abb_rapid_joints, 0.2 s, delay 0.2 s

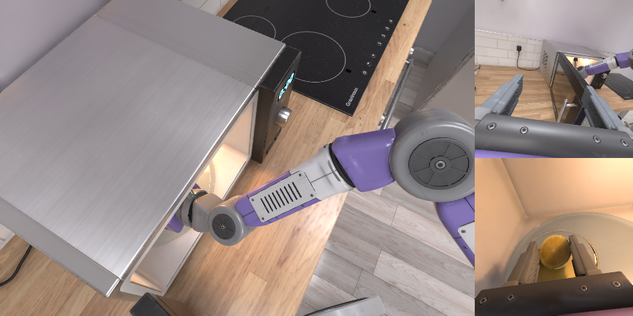R joints 67 43 37 96 9 -37 133, 547 -606 68, 75 -56 -35, -60 -80 0, 48. L joints -1 -3 -8 139 87 61 41, 374 50 298, 42 -90 -7, -90 -42 3, 94. Torso joints 272. Camera 420 -341 647, -13 -44 -89, -97 26 1
T_ROB_R: MoveAbsJ [66.7,43.2,36.7,95.9,9.4,-37.4,132.8], vmax, fine, tool0;
T_ROB_R: g_MoveTo 48.0;
T_ROB_L: MoveAbsJ [-0.6,-2.6,-8.2,138.9,87.4,60.7,41.1], vmax, fine, tool0;
T_ROB_L: g_MoveTo 94.0;
Set_torso [271.8];

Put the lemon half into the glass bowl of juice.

T_ROB_R: MoveAbsJ [63.7,41.5,33.5,93.8,17.5,-32.0,128.7], vmax, fine, tool0;
T_ROB_R: g_MoveTo 46.0;
